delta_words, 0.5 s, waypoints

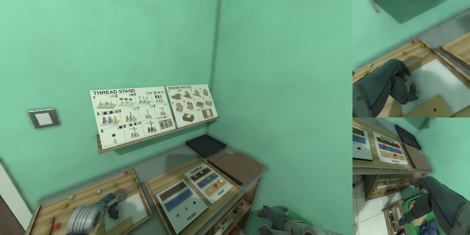R 329 528 255, 4 100 5, 21 -6 98, 96, tips 15 -12 123, 21 106 124, 4 106 125, -13 107 122, -28 104 102. L -286 610 387, 21 96 20, 51 7 -86, 14, tips 17 -26 106, 17 -68 108, 6 -43 74, -10 -40 66, -22 -39 59. Base. Camera 635, 0 33 94, 100 0 0

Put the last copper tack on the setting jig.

R right 0 L down 2 away 2 tipaway 2 ccw 24 tipright 8 close 1t500500500i500500500m500500499r500500500l500500500
